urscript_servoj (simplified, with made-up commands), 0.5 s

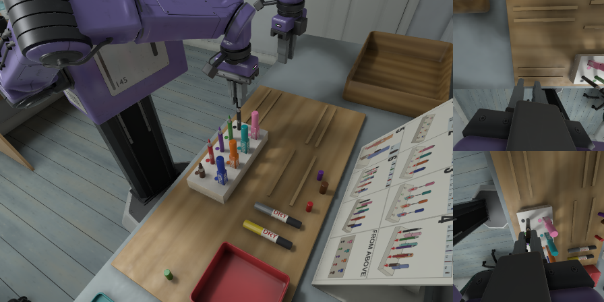R joints 126 -5 71 90 -28 -85 6, 376 121 156, 0 0 -100, 98 20 0, 12. L joints 148 83 48 127 -33 -123 85, 380 331 184, 0 0 -100, 0 -100 0, 21. Torso joints 658. Base. Camera 773 -312 610, -49 46 -74, 74 67 -7
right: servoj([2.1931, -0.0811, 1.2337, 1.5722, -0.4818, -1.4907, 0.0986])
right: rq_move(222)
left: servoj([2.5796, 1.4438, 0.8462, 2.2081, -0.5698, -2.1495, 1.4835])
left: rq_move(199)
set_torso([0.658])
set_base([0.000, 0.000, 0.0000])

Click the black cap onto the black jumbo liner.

right: servoj([2.1847, -0.0840, 1.2237, 1.5796, -0.4988, -1.4707, 0.0957])
right: rq_move(255)
